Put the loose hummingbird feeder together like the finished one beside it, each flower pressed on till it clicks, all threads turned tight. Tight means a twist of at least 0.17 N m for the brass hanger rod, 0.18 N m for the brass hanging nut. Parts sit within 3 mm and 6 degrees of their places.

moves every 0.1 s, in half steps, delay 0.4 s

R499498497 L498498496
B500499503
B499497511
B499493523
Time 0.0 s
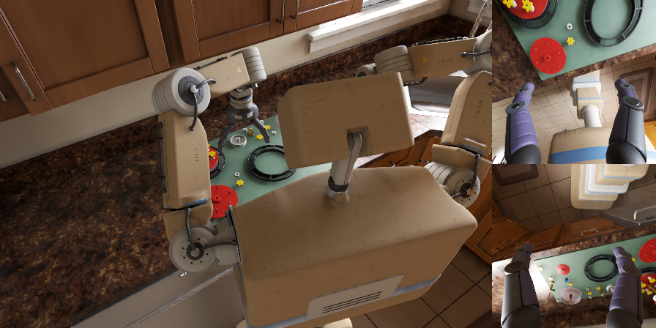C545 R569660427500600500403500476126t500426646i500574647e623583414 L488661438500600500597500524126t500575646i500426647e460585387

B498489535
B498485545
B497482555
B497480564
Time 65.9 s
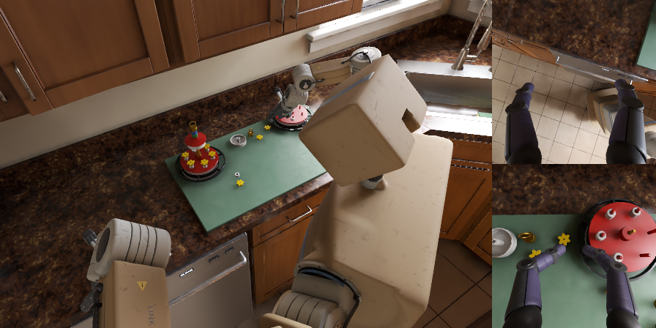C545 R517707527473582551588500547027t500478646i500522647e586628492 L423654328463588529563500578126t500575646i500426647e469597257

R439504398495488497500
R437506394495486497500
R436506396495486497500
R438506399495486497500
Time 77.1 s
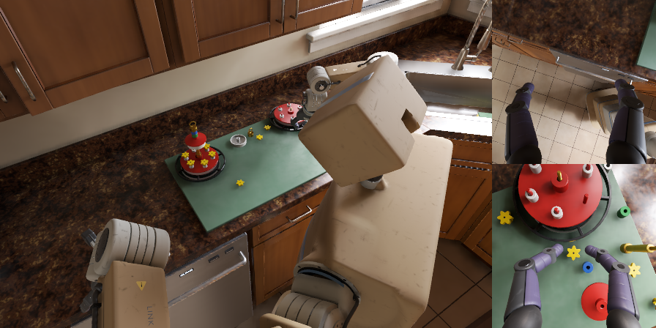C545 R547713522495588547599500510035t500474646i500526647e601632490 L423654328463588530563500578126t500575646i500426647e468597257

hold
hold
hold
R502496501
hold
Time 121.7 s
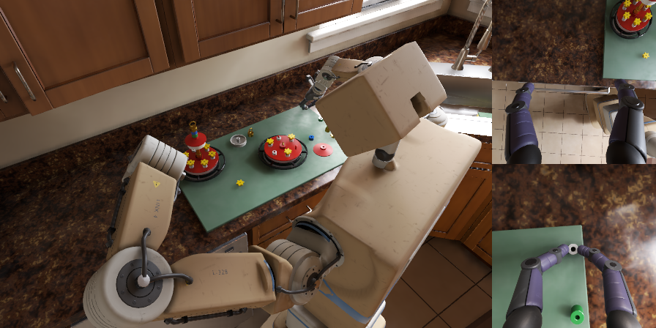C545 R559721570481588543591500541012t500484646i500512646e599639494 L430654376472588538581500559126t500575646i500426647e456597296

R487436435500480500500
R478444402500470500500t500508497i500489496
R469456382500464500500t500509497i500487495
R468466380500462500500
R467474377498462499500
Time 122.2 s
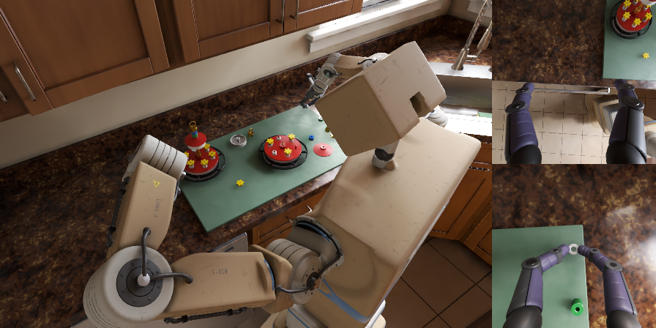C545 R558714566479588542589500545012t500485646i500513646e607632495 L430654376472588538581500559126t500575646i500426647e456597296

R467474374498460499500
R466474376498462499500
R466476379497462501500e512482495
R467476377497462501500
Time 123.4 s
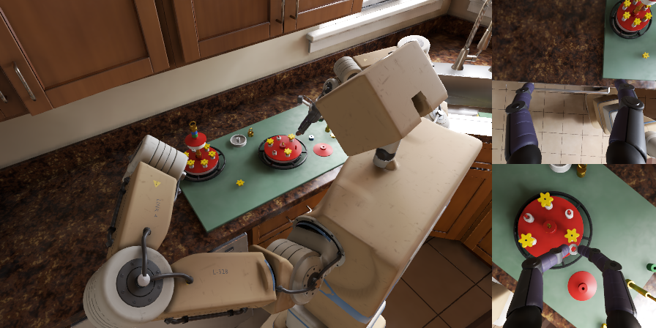C545 R539700494456588517533499594012t500485646i500513646e620622493 L430654376472588538581500559126t500575646i500426647e456597296

hold
hold
hold
R502498501
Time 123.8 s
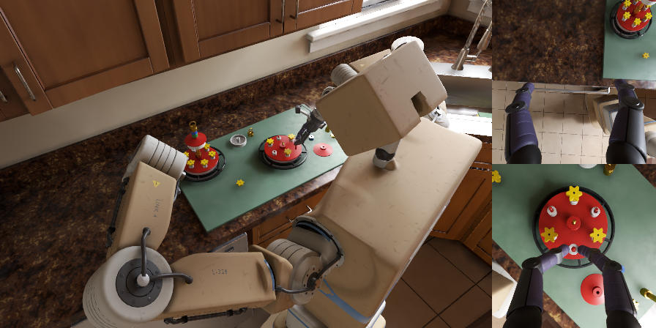C545 R537703489455588513528500596012t500485646i500513646e618623493 L430654376472588538581500559126t500575646i500426647e456597296

hold
R502498501
hold
hold
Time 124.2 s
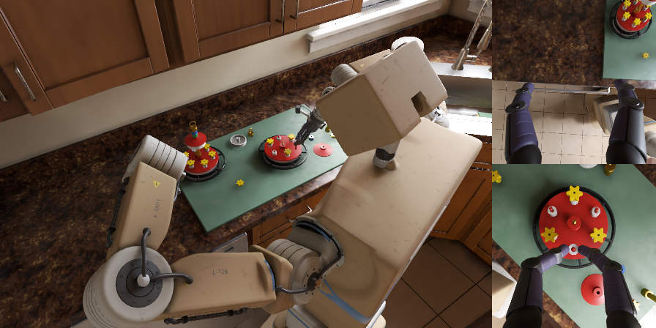C545 R537703489455588513528500596013t500484646i500514647e618623493 L430654376472588538581500559126t500575646i500426647e456597296

hold
R502508497
R502518497
R502524497e492506502
R501522498
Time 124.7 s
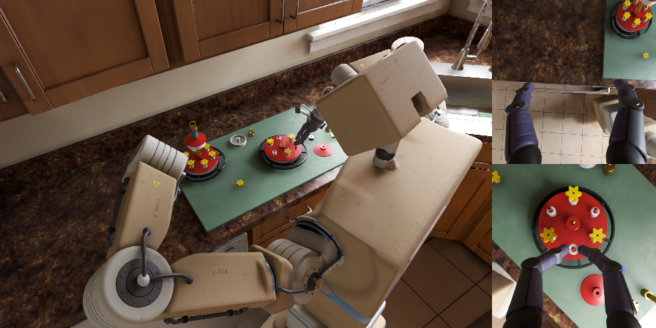C545 R537703490455588513528500596013t500484646i500514647e618623493 L430654376472588538581500559126t500575646i500426647e456597296

R501522498
R503522499
R504512498
hold
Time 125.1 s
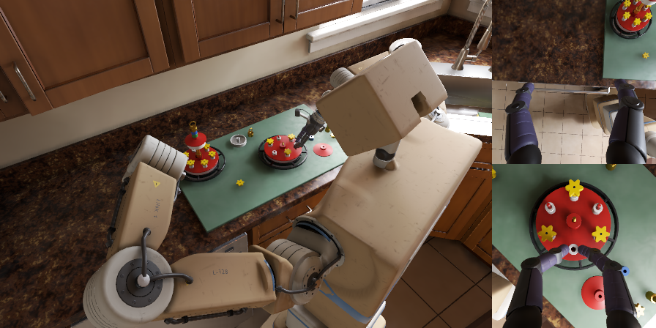C545 R537708489455588513528500596013t500484646i500514647e617624494 L430654376472588538581500559126t500575646i500426647e456597296

R501498498
hold
hold
R502498497500502500500
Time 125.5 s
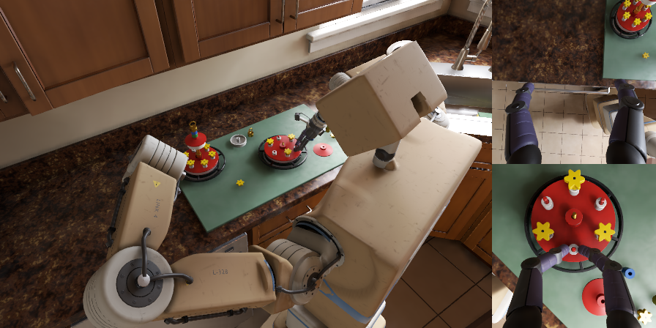C545 R537711489455588513528500596013t500484646i500514647e617626494 L430654376472588538581500559126t500575646i500426647e456597296

R500498496500506500500
R500498493500512500500
R497498489500516500500
R496498486500522500500
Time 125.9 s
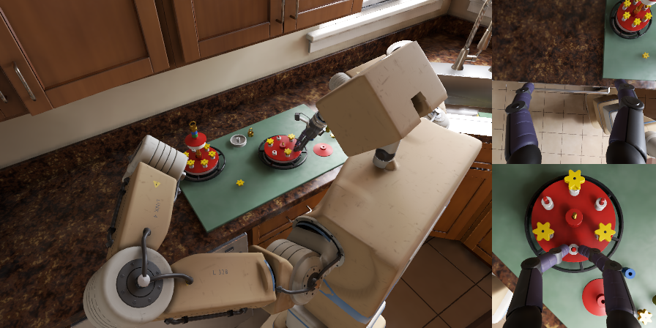C545 R537711489455588513528500596013t500484646i500514647e617626494 L430654376472588538581500559126t500575646i500426647e456597296

R496498484500526500500i500491497
R496498484500528500500t500505499i500490496
R495498485500526500500t500506498i500489495
R494498487500524500500t500507498i500487495
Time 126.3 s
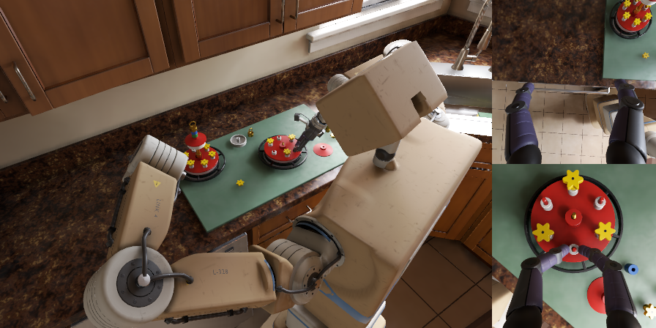C545 R537711488456588517536500593013t500485646i500514647e614626494 L430654376472588538581500559126t500575646i500426647e456597296

R495498488500520500500t500508497i500486494
R496498491500514500500
R499498495500510500500
hold
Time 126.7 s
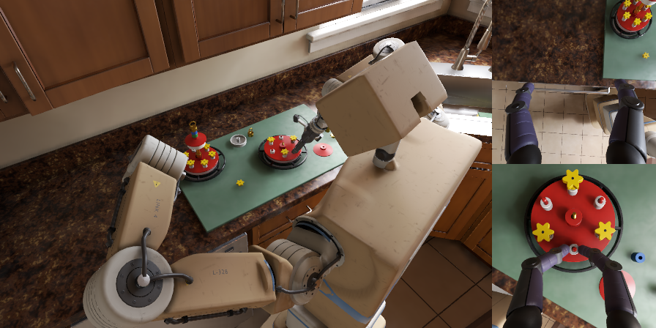C545 R535711486461588526555500584012t500485646i500514646e603623494 L430654376472588538581500559126t500575646i500426647e456597296

Rt500507498i500488495
Rt500504499i500492497
Rt500503499i500493498
Rt500503499i500495498
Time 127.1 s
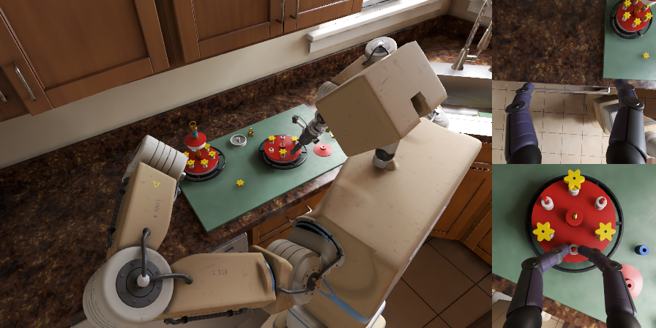C545 R535711484463588528561501579012t500485646i500513646e599622493 L430654376472588538581500559126t500575646i500426647e456597296

R501498498t500501500i500498500
Rt500499500i500501500
Rt500497500i500503500
Rt500495500i500505500
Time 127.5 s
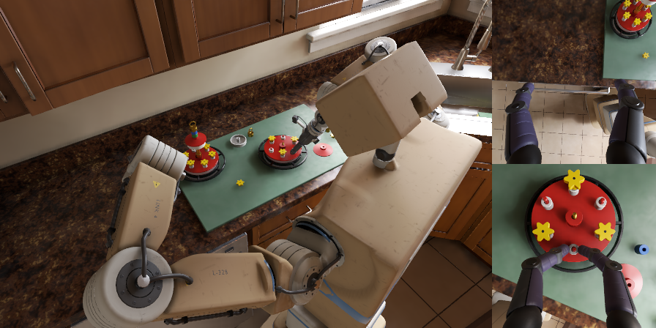C545 R535711484463588528561500579012t500484646i500514646e598622493 L430654376472588538581500559126t500575646i500426647e456597296

Rt500494500i500506500
Rt500494500
Rt500495500
Ri500501500
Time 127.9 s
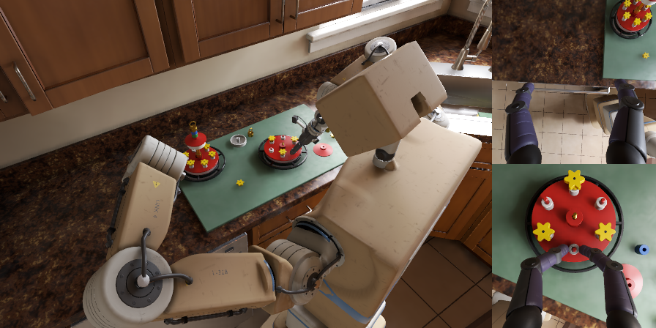C545 R535711484463588528561500579018t500482646i500516647e598622493 L430654376472588538581500559126t500575646i500426647e456597296

Rt500500499
Rt500502500
hold
Ri500501500
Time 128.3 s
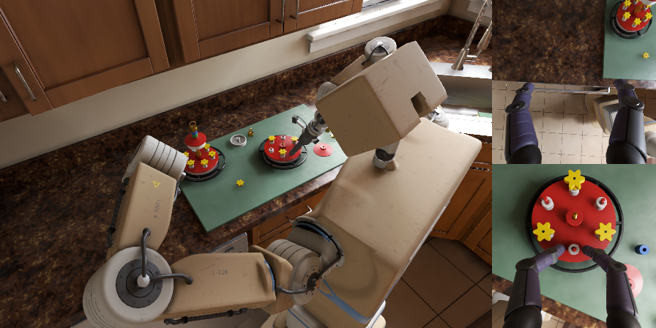C545 R535711484463588528561500579028t500476646i500521647e598622493 L430654376472588538581500559126t500575646i500426647e456597296

R501494498t500496500i500506500
R496470495500496500500t500496500
R484446488500490500500i500504500
R456440472500474500500e481456484
R425450454501460498500e459466483
R405474445501452498500e440490484
R401498443500452500500e434514487
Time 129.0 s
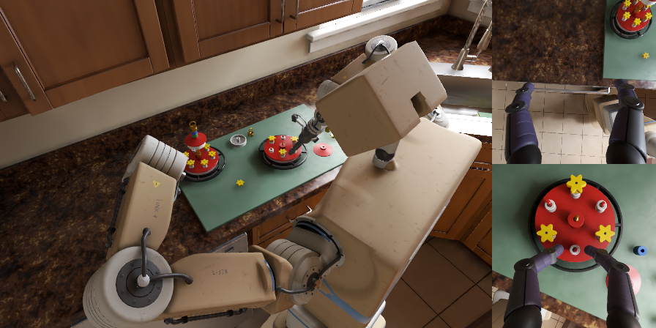C545 R534708484462588528560500580034t500474646i500525647e598621493 L430654376472588538581500559126t500575646i500426647e456597296

R401510440499452502500e431518483
R401510440499452502500
R402512441499452502500
R400516442499452502500
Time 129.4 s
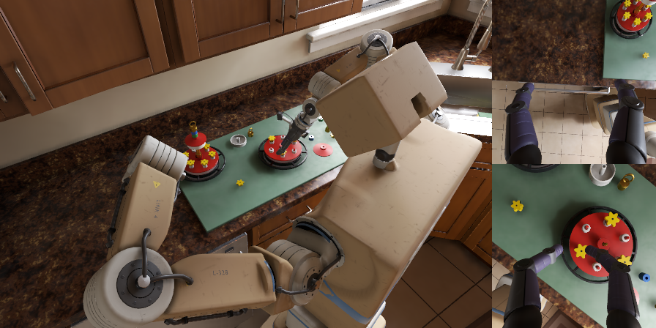C545 R515700473457589515532499595035t500474646i500526647e587615488 L430654376472588538581500559126t500575646i500426647e456597296

R408532447499454502500
R420550454499456502500
R446558469501466503500
R474550485501480503500
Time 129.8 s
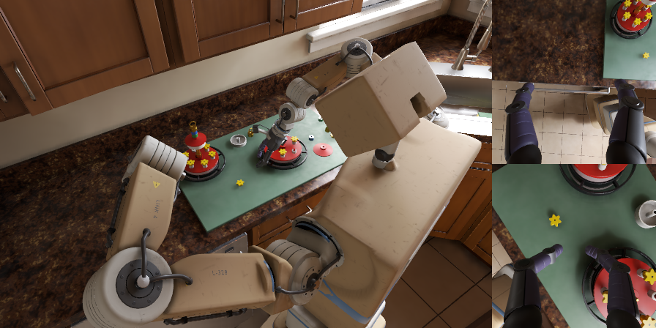C545 R494703460454589499499500600035t500474646i500526647e572620483 L430654376472588538581500559126t500575646i500426647e456597296

R493530496
hold
R504500500
hold
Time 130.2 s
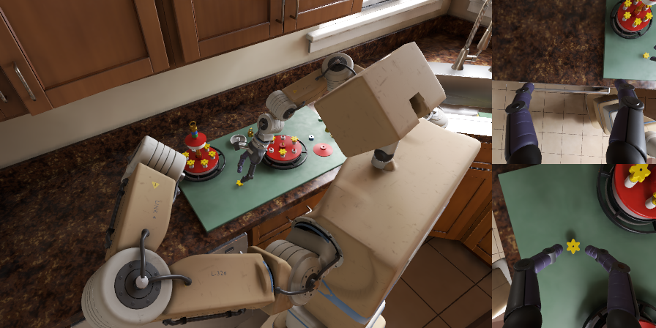C545 R482714453456589489475500597035t500474646i500526647e561628477 L430654376472588538581500559126t500575646i500426647e456597296

hold
hold
hold
R505498503
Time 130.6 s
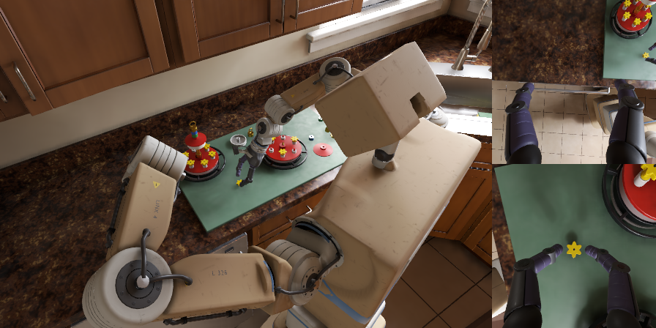C545 R482715453455589488474500597035t500474646i500526647e561629476 L430654376472588538581500559126t500575646i500426647e456597296

hold
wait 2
R503508499499500502500
R502520497
R503526499
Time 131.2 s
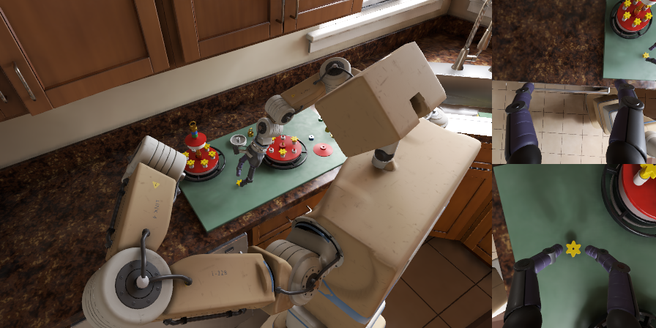C545 R482716453455589488474500597035t500474646i500526647e561629477 L430654376472588538581500559126t500575646i500426647e456597296

R503520499
R503512499
hold
hold
Rt500505500i500495500
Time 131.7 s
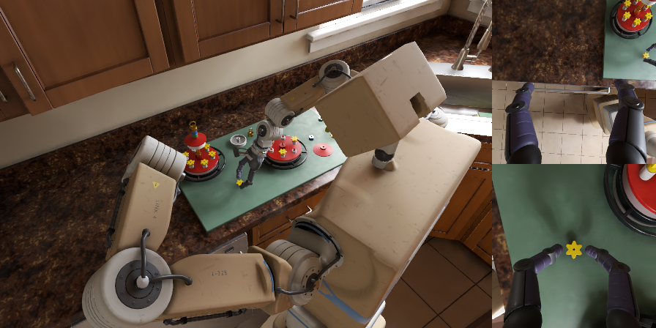C545 R482720453455588488474500597035t500474646i500526647e561633477 L430654376472588538581500559126t500575646i500426647e456597296

hold
hold
Rt500505500i500495500
Rt500506500i500495500
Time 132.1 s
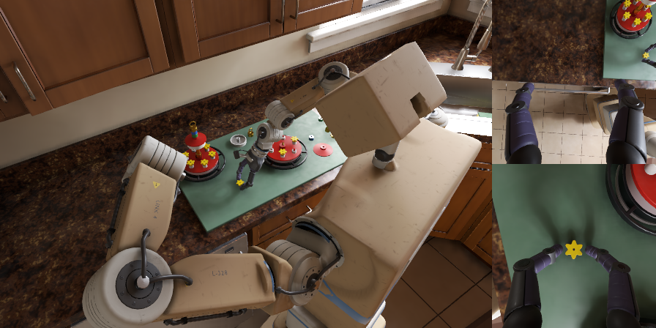C545 R482721453454588488474500597035t500474646i500526647e561633477 L430654376472588538581500559126t500575646i500426647e456597296

Ri500495500
Rt500507500i500495500
Rt500504499i500496499
Rt500508497i500490496
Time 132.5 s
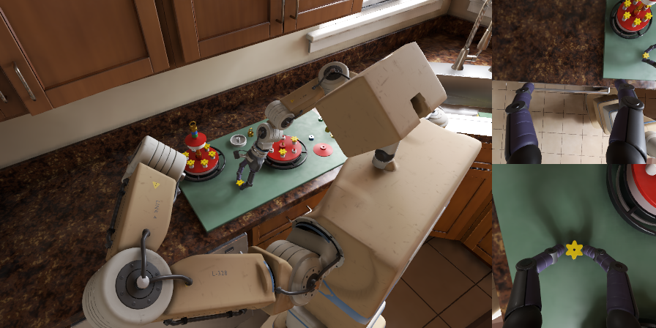C545 R482720453455588487474500597026t500477647i500520647e561633477 L430654375472588538581500559126t500575646i500426647e456597296

Rt500513495i500485494
Rt500514495i500484494
R503500502
hold
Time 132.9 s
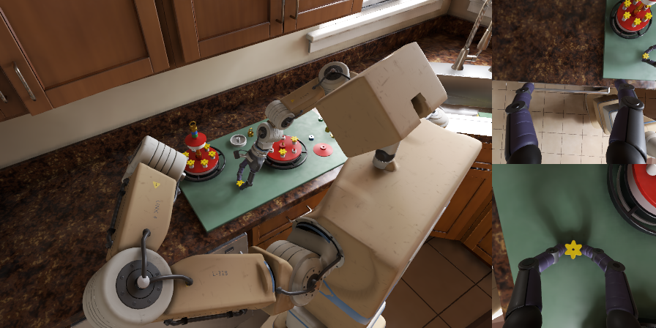C545 R482720453455588487474501597024t500478647i500519647e561633477 L430654375472588538581500559126t500575646i500426647e456597296

hold
R508476507500506500500
R517454514500516500500
R537448535502544501500t500511496i500487495
R558458555503572499500t500510497i500488496
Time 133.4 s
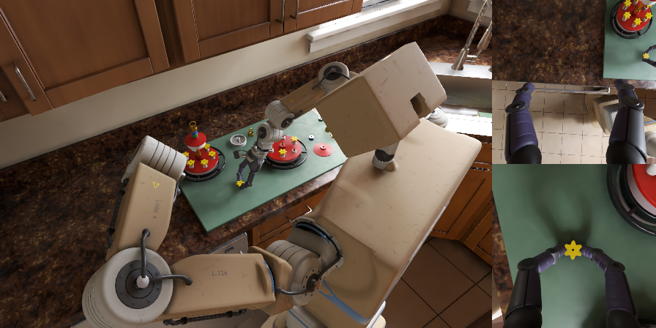C545 R482721453455588487474500597022t500479646i500517646e561633477 L430654376472588538581500559126t500575646i500426647e456597296

R569462568500588500500t500511496i500486495
R570462571500592500500t500512496i500484494
R571464573501592498500
R569462572501594498500e494464487
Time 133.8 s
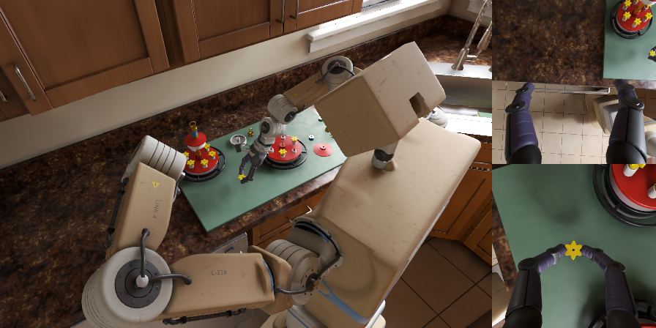C545 R486713458453588498495500600022t500480646i500518646e566627480 L430654376472588538581500559126t500575646i500426647e456597296

R567464571501592498500e487452479
R563468567501586498500e483442469
R549484551501564498500e483462474
R530500531501538498500
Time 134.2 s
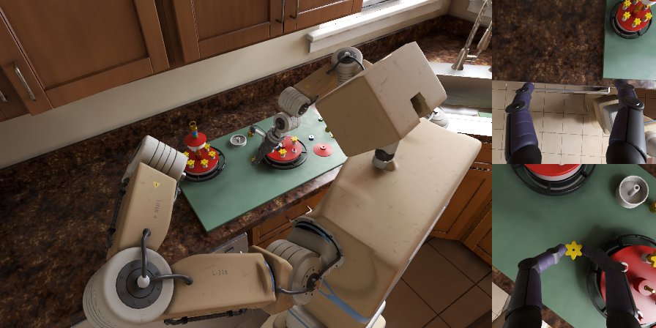C545 R500706473460588525555501583022t500480646i500518647e569621481 L430654376472588538581500559126t500575646i500426647e456597296

R515504513501518498500t500510497i500486495
R509502505t500507498i500491497
Rt500506498i500492497
hold
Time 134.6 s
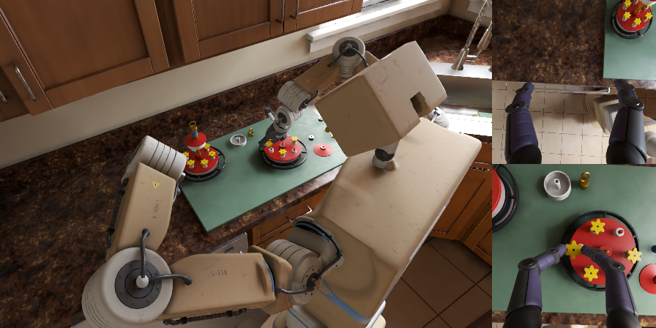C545 R510702485477588541588501548022t500480646i500518647e568613477 L430654375472588538581500559126t500575646i500426647e456597296

hold
Rt500506498
R503498499
R502498497
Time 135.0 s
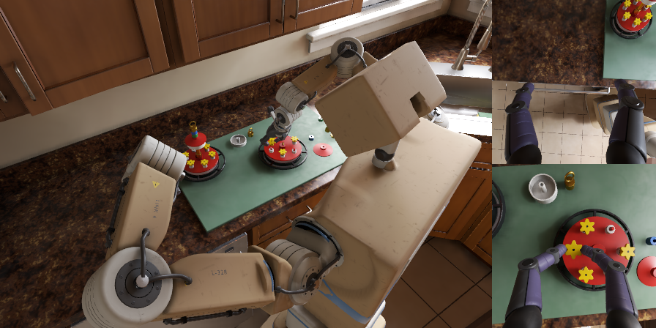C545 R512703487481588543591500541023t500480646i500519647e567614477 L430654376472588538581500559126t500575646i500426647e456597296

hold
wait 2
R503510502
R503522502501500503500
R502526501
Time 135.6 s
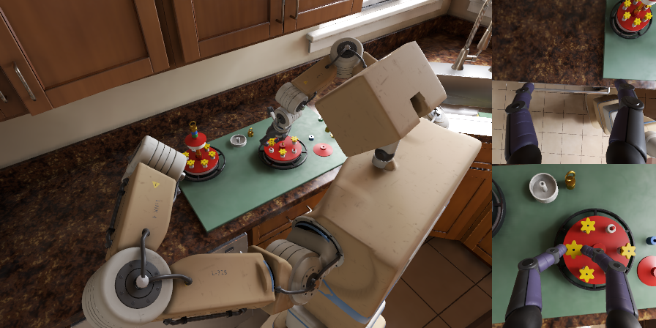C545 R512703487481588543591500541023t500480646i500519646e566614477 L430654376472588538581500559126t500575646i500426647e456597296

R503518499
R503508499
hold
hold
R504498500
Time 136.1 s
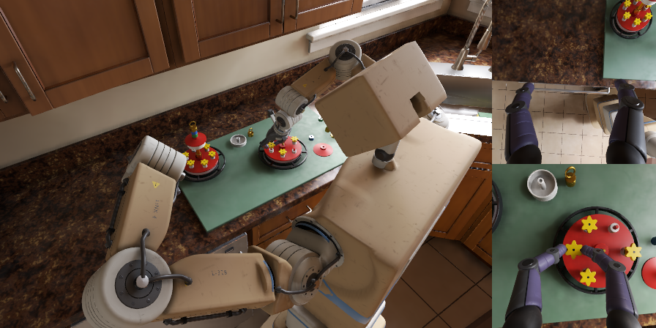C545 R512707487480588543591501541023t500480646i500519646e565617477 L430654376472588538581500559126t500575646i500426647e456597296

Rt500504498i500494498
Rt500501500i500498500
Rt500499500i500501500
Rt500497500i500503500
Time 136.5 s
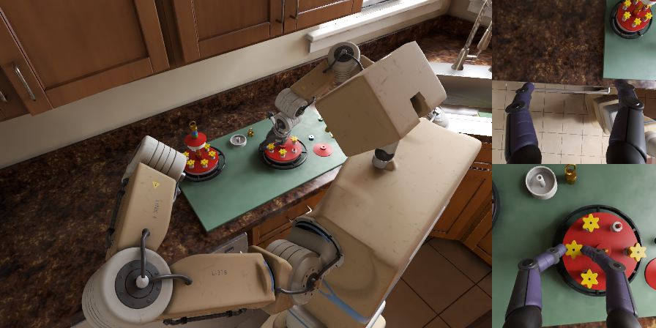C545 R512708487480588543591501541023t500480646i500519646e565617477 L430654376472588538581500559126t500575646i500426647e456597296

Rt500495500i500505500
Rt500495500i500506500
Rt500497500i500504500
hold
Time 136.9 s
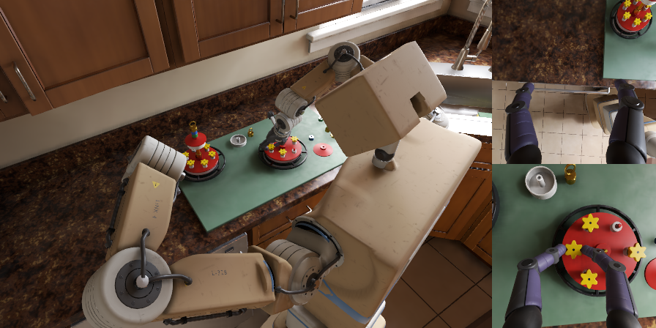C545 R512708487480588543591501541025t500478647i500520647e565617477 L430654376472588538581500559126t500575646i500426647e456597296

hold
hold
R512472503500502500500
R524446510
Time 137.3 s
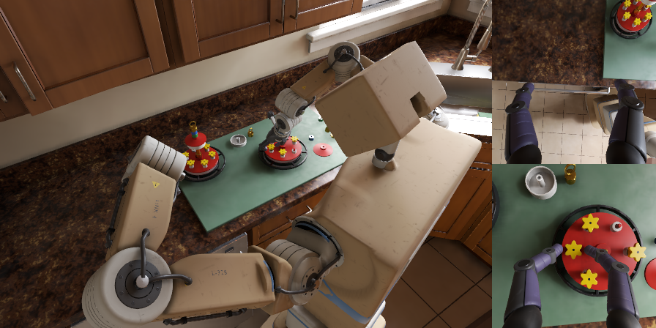C545 R512708487480588543591501541035t500473646i500525647e565617477 L430654376472588538581500559126t500575646i500426647e456597296

R556440523500506500500e549448512
R587454534501510498500e565450519
R605478542501512498500e578470529
R612498546498512499500e587492537
R612512546498512499500
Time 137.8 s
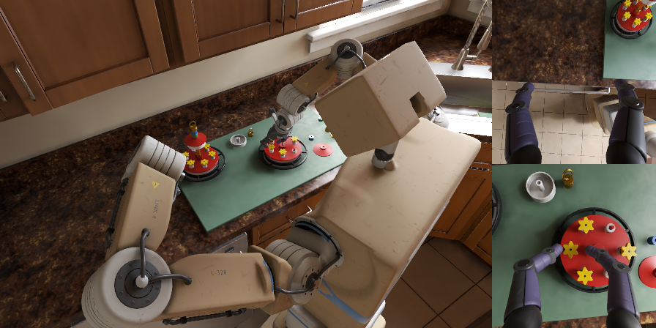C545 R514703488481588543592501540035t500473646i500525647e568614478 L430654376472588538581500559126t500575646i500426647e456597296

R612514546500512500500
R614514547501512498500
R610514545501512498500
R611516544500512500500
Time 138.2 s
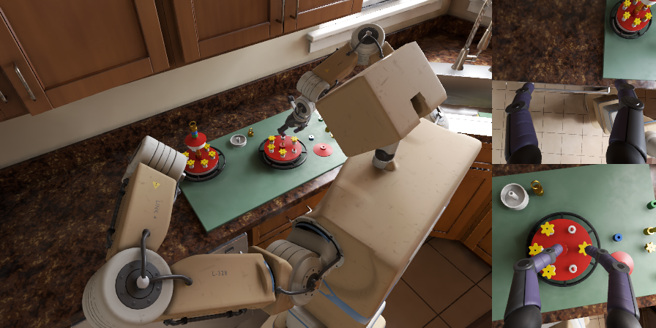C545 R536698497484588544595501533035t500473646i500525647e589607486 L430654376472588538581500559126t500575646i500426647e456597296

R611522544500512500500
R601538540499510497500
R588552535499510497500
R562556524501508498500e557558498
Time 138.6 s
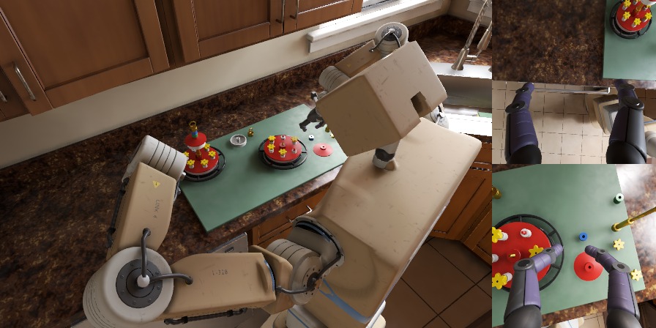C545 R558701507488588546597500525035t500473646i500525647e612613491 L430654376472588538581500559126t500575646i500426647e456597296

R534548513e532554500
R514526504502502501500
hold
hold
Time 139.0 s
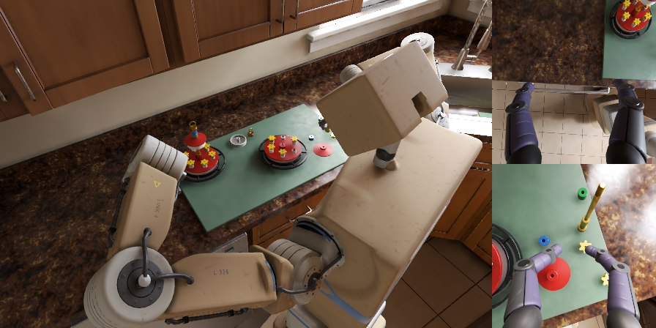C545 R577710515492589546598500517035t500473646i500525647e630624491 L430654376472588538581500559126t500575646i500426647e456597296

R499496497
hold
hold
R499498497
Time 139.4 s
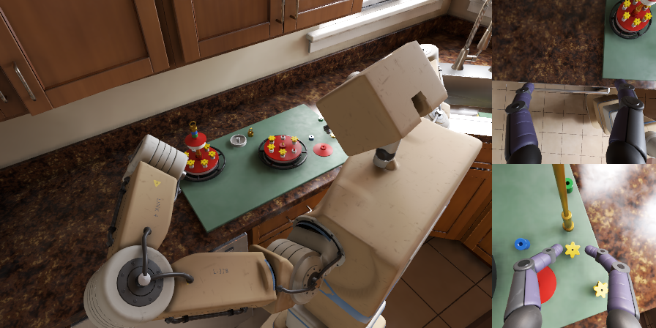C545 R580715517492588546599500516035t500473646i500525647e632628491 L430654376472588538581500559126t500575646i500426647e456597296

R498498496
hold
hold
hold
R501508498
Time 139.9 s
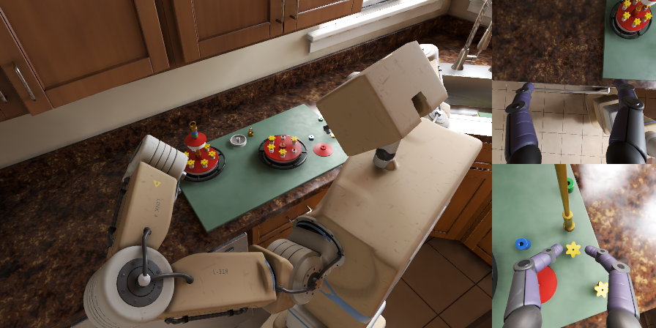C545 R580715516492588546599500516035t500473646i500525647e632628491 L430654376472588538581500559126t500575646i500426647e456597296

R503520499
R503524499e495520504
R501522498e495520504
Re496510502
hold
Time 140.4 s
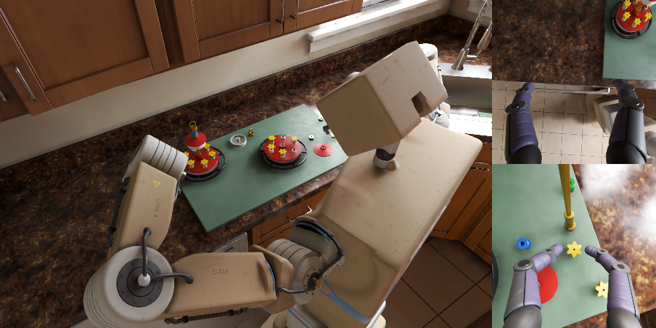C545 R579716516492588546599500516035t500473646i500525647e631628491 L430654376472588538581500559126t500575646i500426647e456597296

hold
hold
Rt500506500i500495500
hold
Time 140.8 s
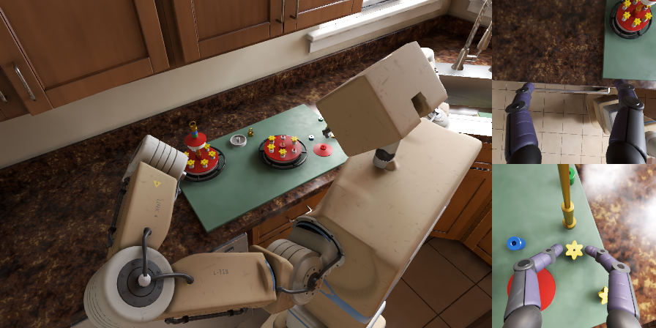C545 R580721516492588546599500516035t500474646i500525647e631631492 L430654376472588538581500559126t500575646i500426647e456597296

Ri500495500
Rt500506500i500495500
Rt500506500i500495500
Rt500502499i500498499
R503500499t500505498i500492497
